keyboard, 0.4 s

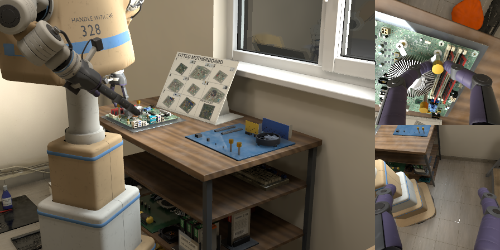R -171 281 1077, 48 65 59, 71 12 -70, 126, tips 0 -74 146, 0 74 147. L -316 571 2128, 0 100 0, -83 0 56, 16, tips 0 17 146, 0 -16 147. Base. Camera 651, 0 30 95, 100 1 0

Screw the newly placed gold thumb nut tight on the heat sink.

L> q42 z6 thumb 0 2 0 index 0 -3 0
